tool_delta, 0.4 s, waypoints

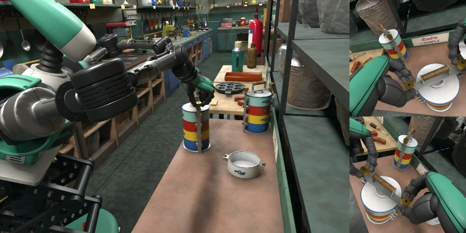R 67 297 835, -10 95 29, 94 0 33, 12, tips 15 34 123, 23 60 125, 6 60 124, -10 40 63, -21 39 57. L 55 296 963, 3 95 -30, -99 -1 -12, 14, tips 16 -33 124, 24 -60 125, 6 -63 125, -9 -40 66, -21 -39 59. Base. Camera 507, -2 38 92, 100 6 0

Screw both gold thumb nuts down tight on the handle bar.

R502499499471500587488t504529487i497483494m499487494r500501495l500501496 L498497499474501583486t503468485i497517493m499516492r500500496l501500496 B500500501
